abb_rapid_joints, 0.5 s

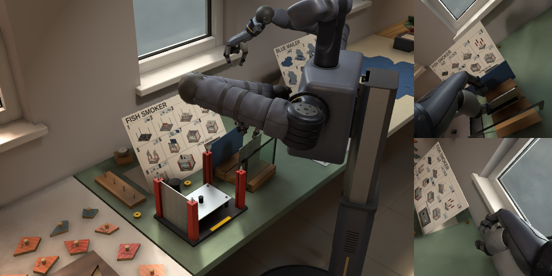R joints 81 93 -63 123 86 -70 23, 440 -380 332, 1 0 -100, 98 17 0, 22, tips 15 28 125, 24 65 125, 6 66 126, -10 40 66, -22 39 60. L joints 98 -5 -106 133 51 -95 124, 295 -84 194, 5 -1 -100, -95 30 -5, 27, tips 15 -26 125, 24 -68 126, 7 -68 125, -10 -40 66, -22 -39 59. Torso joints 757. Base. Camera -74 1307 1062, 30 -79 -53, -94 -35 -1
T_ROB_R: MoveAbsJ [80.8,92.6,-63.2,123.4,86.1,-69.9,22.8], vmax, fine, tool0;
T_ROB_R: g_MoveTo 22.0;
T_ROB_R: Set_thumb [15.0,28.4,124.6];
T_ROB_R: Set_index [23.7,65.2,125.5];
T_ROB_R: Set_middle [5.9,65.6,125.5];
T_ROB_R: Set_ring [-10.0,39.7,66.2];
T_ROB_R: Set_little [-21.5,39.1,59.7];
T_ROB_L: MoveAbsJ [98.0,-4.7,-105.5,133.0,51.1,-94.5,124.1], vmax, fine, tool0;
T_ROB_L: g_MoveTo 27.1;
T_ROB_L: Set_thumb [15.1,-25.9,124.7];
T_ROB_L: Set_index [23.6,-68.1,125.8];
T_ROB_L: Set_middle [6.7,-67.9,125.4];
T_ROB_L: Set_ring [-9.7,-40.3,65.8];
T_ROB_L: Set_little [-21.7,-38.7,59.3];
Set_torso [757.1];
Set_base [0.0,0.0,0.0];

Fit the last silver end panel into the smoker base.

T_ROB_R: MoveAbsJ [80.9,92.6,-63.1,123.4,86.2,-70.0,22.8], vmax, fine, tool0;
T_ROB_R: Set_thumb [15.2,28.4,124.6];
T_ROB_R: Set_index [23.7,66.0,125.7];
T_ROB_R: Set_middle [5.8,65.4,125.5];
T_ROB_R: Set_ring [-10.0,39.7,66.4];
T_ROB_R: Set_little [-21.1,39.3,58.8];
T_ROB_L: MoveAbsJ [95.3,-4.9,-105.4,133.0,48.6,-96.0,122.5], vmax, fine, tool0;
T_ROB_L: g_MoveTo 26.8;
T_ROB_L: Set_thumb [15.1,-27.3,124.2];
T_ROB_L: Set_index [23.6,-67.1,125.2];
T_ROB_L: Set_middle [6.6,-67.9,125.4];
T_ROB_L: Set_ring [-9.8,-40.3,65.9];
T_ROB_L: Set_little [-21.6,-38.7,59.3];
Set_base [0.1,0.0,0.0];
